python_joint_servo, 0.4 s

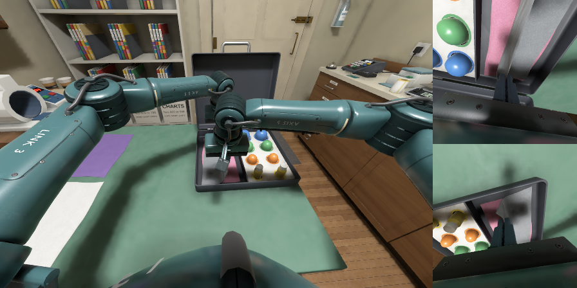R joints 94 15 -91 103 -98 86 -101, 431 15 71, 20 4 -98, -16 99 1, 2. L joints 97 9 -101 60 -89 79 -118, 606 44 69, 20 3 -98, -17 99 -1, 2. Torso joints 261. Base. Head 6 40. Camera 114 8 419, 76 7 -65, 10 -100 0
right.servo_j([1.642, 0.270, -1.588, 1.790, -1.704, 1.505, -1.769])
right.gripper.move(0.002)
left.servo_j([1.701, 0.152, -1.758, 1.053, -1.555, 1.382, -2.066])
left.gripper.move(0.002)
torso.move(0.261)
base.move(0.000, 0.000, 0.000)
head.move(0.098, 0.701)

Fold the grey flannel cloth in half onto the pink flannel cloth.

right.servo_j([1.689, 0.191, -1.543, 1.730, -1.649, 1.552, -1.755])
right.gripper.move(0.000)
left.servo_j([1.753, 0.231, -1.739, 1.125, -1.534, 1.428, -2.079])
left.gripper.move(0.000)
